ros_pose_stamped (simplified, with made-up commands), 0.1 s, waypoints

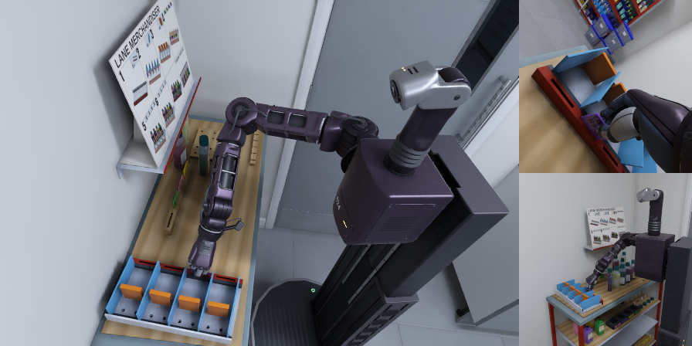R 471 3 72, 25 -6 -97, 17 99 -1, 0, tips 13 33 104, 20 46 105, 5 45 106, -9 35 47, -18 35 43. Base. Camera 447 432 954, -15 -66 -73, -99 10 12
pose: {position: {x: 0.4714, y: 0.0030, z: 0.0725}, orientation: {x: 0.083, y: 0.988, z: -0.017, w: 0.130}}
gripper: {position: 0.0000}
thumb: {thumb_x: 0.0129, thumb_y: 0.0334, thumb_z: 0.1045}
index: {index_x: 0.0197, index_y: 0.0459, index_z: 0.1052}
middle: {middle_x: 0.0055, middle_y: 0.0447, middle_z: 0.1056}
ring: {ring_x: -0.0086, ring_y: 0.0354, ring_z: 0.0470}
little: {little_x: -0.0183, little_y: 0.0355, little_z: 0.0428}
base: {forward: 0.0000, left: 0.0000, turn_left: 0.000}

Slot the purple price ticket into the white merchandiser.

pose: {position: {x: 0.4717, y: 0.0029, z: 0.0690}, orientation: {x: 0.087, y: 0.988, z: -0.022, w: 0.127}}
thumb: {thumb_x: 0.0138, thumb_y: 0.0468, thumb_z: 0.1000}
index: {index_x: 0.0183, index_y: 0.0397, index_z: 0.1025}
middle: {middle_x: 0.0044, middle_y: 0.0381, middle_z: 0.1019}
ring: {ring_x: -0.0087, ring_y: 0.0355, ring_z: 0.0467}
little: {little_x: -0.0180, little_y: 0.0355, little_z: 0.0428}
base: {forward: -0.0001, left: 0.0001, turn_left: 0.000}
